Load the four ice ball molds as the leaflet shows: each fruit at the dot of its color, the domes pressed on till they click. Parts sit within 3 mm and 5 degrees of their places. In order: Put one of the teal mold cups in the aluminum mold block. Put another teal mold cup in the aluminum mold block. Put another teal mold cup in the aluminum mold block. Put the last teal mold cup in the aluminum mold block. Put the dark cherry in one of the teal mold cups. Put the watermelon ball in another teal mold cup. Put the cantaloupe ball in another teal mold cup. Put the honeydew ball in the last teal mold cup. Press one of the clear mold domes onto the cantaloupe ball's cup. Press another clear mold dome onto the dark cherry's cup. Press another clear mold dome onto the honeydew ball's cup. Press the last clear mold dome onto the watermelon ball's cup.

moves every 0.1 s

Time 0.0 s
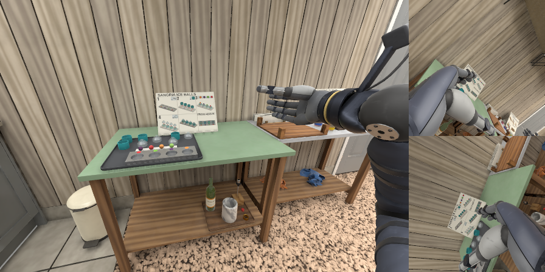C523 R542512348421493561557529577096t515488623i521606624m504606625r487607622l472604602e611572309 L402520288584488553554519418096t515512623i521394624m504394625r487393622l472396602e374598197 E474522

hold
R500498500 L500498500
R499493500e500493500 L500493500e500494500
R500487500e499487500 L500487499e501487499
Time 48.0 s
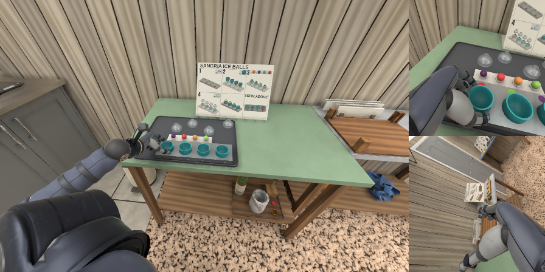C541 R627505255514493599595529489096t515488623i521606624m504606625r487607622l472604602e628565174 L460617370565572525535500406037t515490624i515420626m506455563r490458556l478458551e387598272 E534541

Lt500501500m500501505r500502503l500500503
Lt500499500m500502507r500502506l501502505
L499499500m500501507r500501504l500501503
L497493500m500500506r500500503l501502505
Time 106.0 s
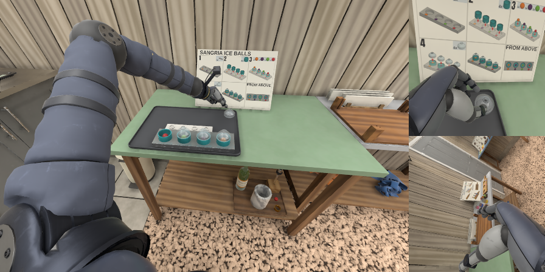C541 R627505255514493599595529489096t515488623i521606624m504606625r487607622l472604602e628565175 L526590416570572504506500400016t515475625i515431626m506457574r490460566l479461560e449517337 E534541

hold
hold
hold
L504507503
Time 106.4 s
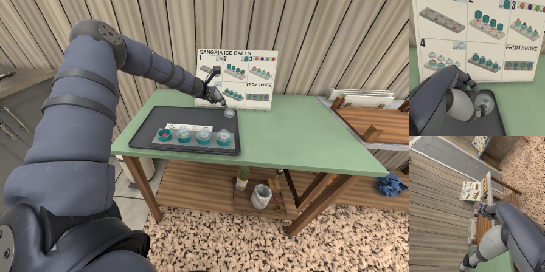C541 R627505255514493599595529489096t515488623i521606624m504606625r487607622l472604602e628565175 L527590416570572504506500400016t515475625i515431626m506457574r490460566l479461560e449516337 E534541

L508514507
L511518507501500501500
L512517506t500495500i500506500
L510515503500499500500t500494500i500507500
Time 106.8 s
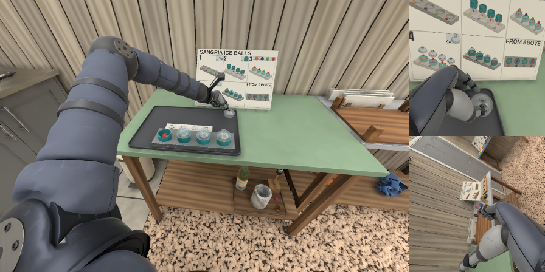C541 R627505255514493599595529489096t515488623i521606624m504606625r487607622l472604602e628565174 L531597419569572504506500400013t515473625i515434626m506457574r490460566l479461560e452523341 E534541

L508512501t500494500i500508500
L504507501t500495500i501508500
Lt500495500i501508500
L501502500t500493499i501509499
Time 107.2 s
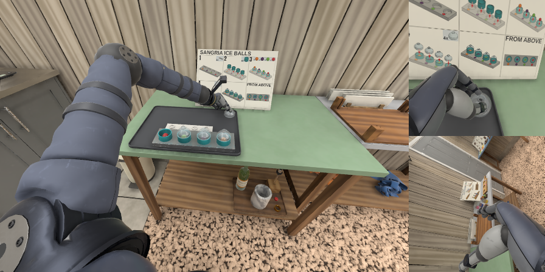C541 R627505255514493599595529489096t515488623i521606624m504606625r487607622l472604602e628565175 L533599419569572505506500400007t515470626i516440627m506457574r490460566l479461560e453527342 E534541

R500500501 Lt500495499i501507498
Lt500491497i501510496m500500499r500499499l500500499
Lt500486496i502514495m500500497r500500497l500500497
Lt500484495i502515494
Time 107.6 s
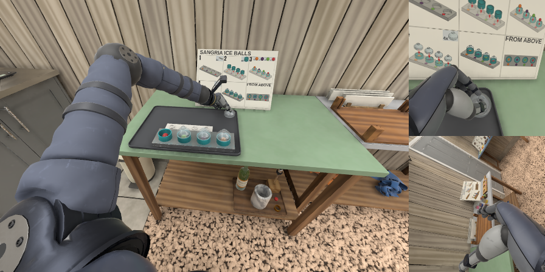C541 R627505255514493599595529489096t515488623i521606624m504606625r487607622l472604602e628565175 L533599419569572505506500400006t515470625i516441626m506457572r491460564l479461558e453527342 E534541

Lm500500497r500500497l501500497
Lt501485496m500500497r500500497l501499497
Lm500500497
L500501499m500500497r499500497l500500498
L500494499m500500497r499500497l500500498
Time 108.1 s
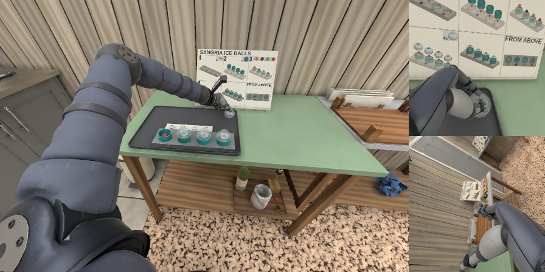C541 R627505255514493599595529489096t515488623i521606624m504606625r487607622l472604602e628564175 L533599419569572505506500400005t515469625i516441626m507456568r490460560l479460554e453527342 E534541

L501487499
L500480499t501489497i502511497m500500497r500499498l500499498
L499478499t500492498i501508498e503483493
L499478499m500499499r500498500l500499500e497487494
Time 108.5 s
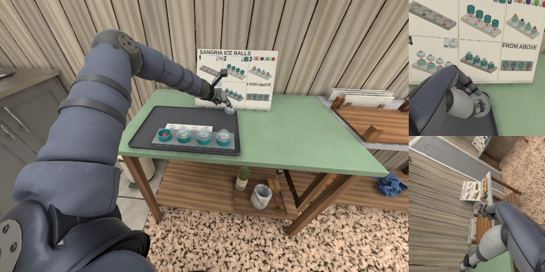C541 R627505255514493599595529489096t515488623i521606624m504606625r487607622l472604602e628565175 L533592419569572505506500400005t515469625i516441626m507456565r490460558l479459552e455520340 E534541

L498479499m500500501l500500501e490493496
L490480493500499500500r500499501e481490493
L476481483500498500500e462490490
L465485476500496500500e444498489
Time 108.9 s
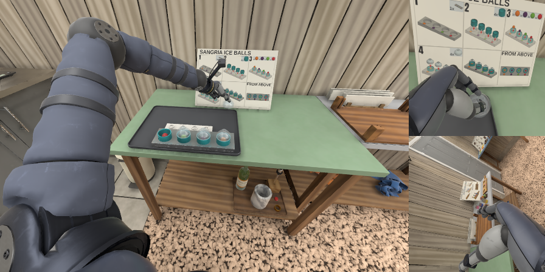C541 R627505255514493599595529489096t515488623i521606624m504606625r487607622l472604602e627564174 L528583416569572506508500400005t515469625i516441626m507456566r490458559l478459553e446515336 E534541

L459492472500495500500t501491498i502509498m500500501e437507487
L457498471500495500500t501490497i502511497
L457501470500496500500t501489497i502512496m500499499r500500499
L458501469499496500500t501488497i501513496m500499498r500499498l500499499
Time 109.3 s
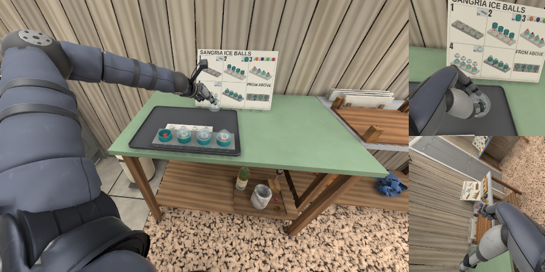C541 R627505255514493599595529489096t515488623i521606624m504606625r487607622l472604602e628565174 L510581404568572512516501401006t515469625i516441627m507456566r490458559l478459553e419521329 E534541

L457501469499495500500t502486496i502514495m500500497l500499498
L464501475500496500500t502485496m500500498
L477502483500498500500r499499499
L486502490499499501500i502514495m500499499
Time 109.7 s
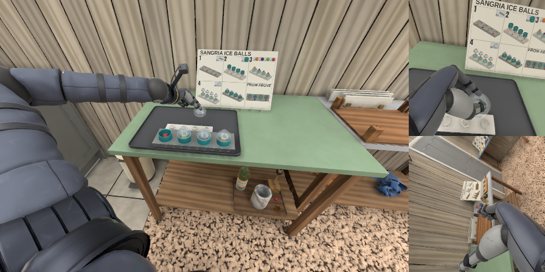C541 R627505255513493599595529489096t515488623i521606624m504606625r487607622l472604602e628565174 L495581393568571516521501402006t515469625i516442626m507455564r490457557l478458551e401532320 E534541

L488501492499499501500e484520490
L487500492499498500500t501487496i502513496e482531490
L487500492500498500500t501490497i502509497e483550492
L487500492t500491498i501508498m500501501r500501501l501500501e488576493
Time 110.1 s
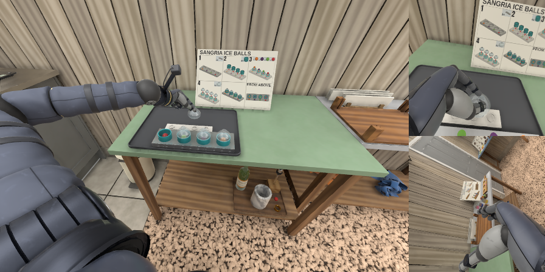C541 R627505255514493599595529489096t515488623i521606624m504606625r487607622l472604602e628565174 L489581390567572517524501403006t515469625i516442626m507455563r489457556l478458551e393546316 E534541

Re501501502 L487501489500499500500t501490497i502510497e498589492
L482501485499498500500t501489497i501511497e502577486
L476501482500497500500t502488497i502513496r500500499e501556479
L470501480500496501500t502486496i502514495m500499499r500499499l500500499e499544475
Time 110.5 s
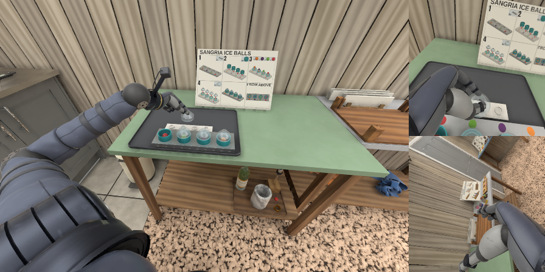C541 R627505255514493599595529489096t515488623i521606624m504606625r487607622l472604602e628565174 L481581384567572519527500404006t515469625i516442627m507456564r490458557l478458552e393579310 E534541

L464500476500496501500t502485496i503515495e500542469
L460501473500496500500e501540464
L461503474500495500500i502514495r500500499
L468505479500496501500t501486496
